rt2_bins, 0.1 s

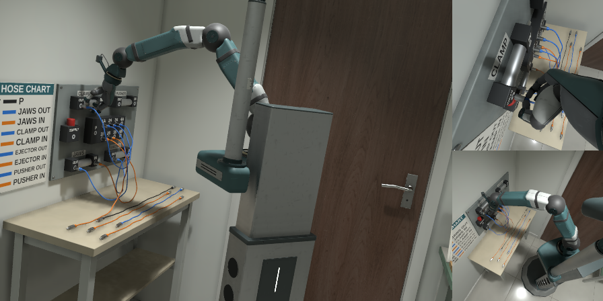R 505 488 380, 1 77 -63, 42 -58 -70, 0, tips 17 35 106, 19 57 107, 7 43 68. Base. Camera -1212 879 602, 85 -50 -18, -48 -86 15

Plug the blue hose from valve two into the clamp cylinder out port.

0 128 128 128 128 128 128 255 128 129 128 128 127 127 128 128 128 128 128 128
